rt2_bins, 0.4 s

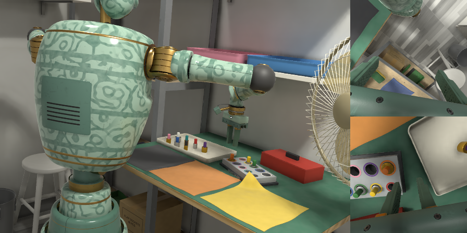R 386 -444 93, 0 1 -100, 66 75 1, 31. L 341 169 233, 0 0 -100, 0 100 0, 110. Base. Camera -1096 -669 519, 93 30 -22, 33 -94 8

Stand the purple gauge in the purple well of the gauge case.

0 158 180 129 127 129 147 184 128 128 128 128 128 128 0 128 128 128
